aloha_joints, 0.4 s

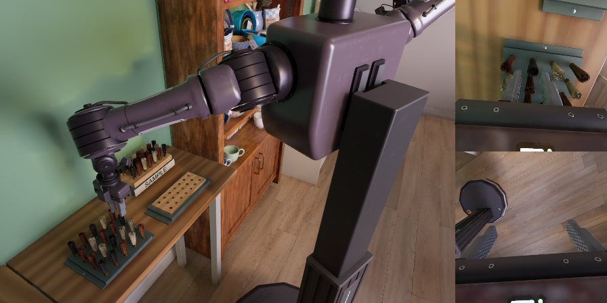R joints 38 141 -50 108 -77 36 76, 193 -589 491, 0 0 -100, 0 -100 0, 110. L joints 57 63 -89 74 -58 -6 35, 446 436 100, 1 -1 -100, -90 -43 0, 29. Torso joints 937. Base. Camera -357 597 839, 65 -51 -56, -61 -79 1
[0.997, 1.096, -1.548, 1.293, -1.014, -0.104, 0.606, 0.27, 0.662, 2.456, -0.873, 1.891, -1.347, 0.624, 1.324, 1.00, 0.937, 0.000, 0.000, 0.000]

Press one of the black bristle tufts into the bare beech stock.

[0.993, 1.074, -1.560, 1.263, -1.009, -0.104, 0.558, 0.27, 0.662, 2.456, -0.873, 1.890, -1.347, 0.624, 1.324, 1.00, 0.937, 0.000, 0.000, 0.000]
